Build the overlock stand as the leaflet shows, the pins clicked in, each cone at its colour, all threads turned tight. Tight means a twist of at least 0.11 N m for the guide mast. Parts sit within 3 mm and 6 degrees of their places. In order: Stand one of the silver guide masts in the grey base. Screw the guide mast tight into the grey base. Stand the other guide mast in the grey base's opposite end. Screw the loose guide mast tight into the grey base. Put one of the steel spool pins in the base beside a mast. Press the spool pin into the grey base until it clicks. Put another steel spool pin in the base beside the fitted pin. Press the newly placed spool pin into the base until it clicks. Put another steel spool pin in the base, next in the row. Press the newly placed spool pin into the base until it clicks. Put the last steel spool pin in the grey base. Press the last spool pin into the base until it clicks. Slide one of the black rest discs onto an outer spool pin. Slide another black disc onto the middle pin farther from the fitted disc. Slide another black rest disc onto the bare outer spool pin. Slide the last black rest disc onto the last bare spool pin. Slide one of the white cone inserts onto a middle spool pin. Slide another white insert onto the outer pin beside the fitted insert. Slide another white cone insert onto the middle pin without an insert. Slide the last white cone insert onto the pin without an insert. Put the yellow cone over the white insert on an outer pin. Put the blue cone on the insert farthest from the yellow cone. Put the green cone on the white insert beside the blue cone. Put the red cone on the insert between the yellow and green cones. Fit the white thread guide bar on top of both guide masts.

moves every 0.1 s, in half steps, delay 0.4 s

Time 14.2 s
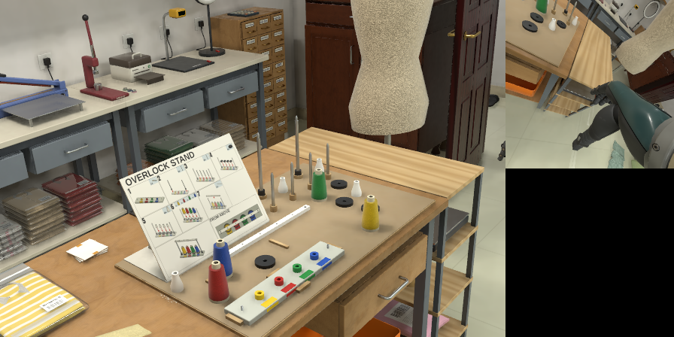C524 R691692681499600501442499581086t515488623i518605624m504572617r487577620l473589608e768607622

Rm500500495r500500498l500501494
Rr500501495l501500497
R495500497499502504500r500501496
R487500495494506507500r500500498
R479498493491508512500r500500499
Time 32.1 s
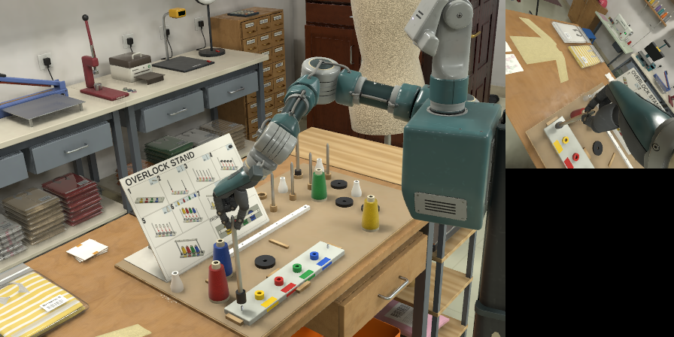C524 R480666559499600500403499525000t516536625i517556626m506545563r490543556l478541551e538606628

hold
R502502499
R502506500
R501508502
R503510503
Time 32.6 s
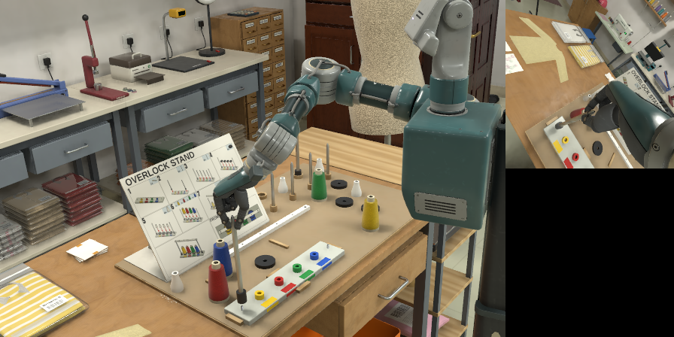C524 R480666559499600500403499525000t516536625i517556626m506545563r490543556l478541551e538606629

R503508503
R502506500
R500504498
hold
R500502498
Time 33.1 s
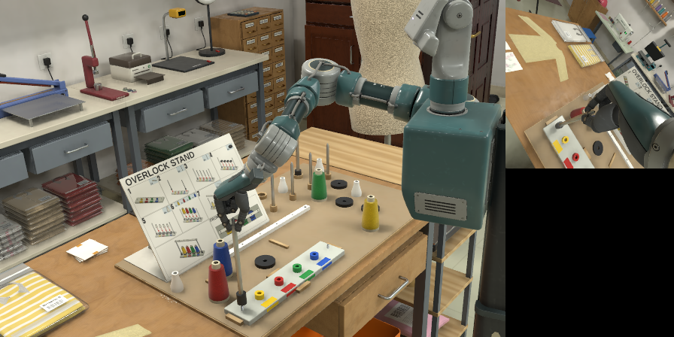C524 R480669560499600500403499525000t516536625i517556626m506545563r490543556l478541551e538607629

R502502499
R502502499
R502502499t501516494
R500502498
R500504498
